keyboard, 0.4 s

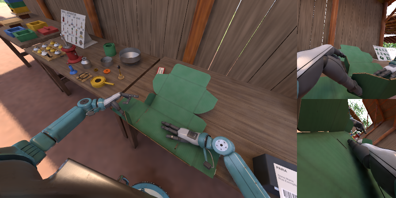R 146 601 236, -29 93 24, -77 -37 51, 30, tips 55 104 75, 27 143 97, 5 153 102. L -88 481 358, 87 42 -25, -45 51 -73, 74, tips 15 14 122, 16 -106 124, 6 -44 75. Base. Head 20 50. Camera 1332, 0 76 64, 100 0 0

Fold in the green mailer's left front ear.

R> x15 L> d43 r14 s14 e4 x2 thumb -1 0 0
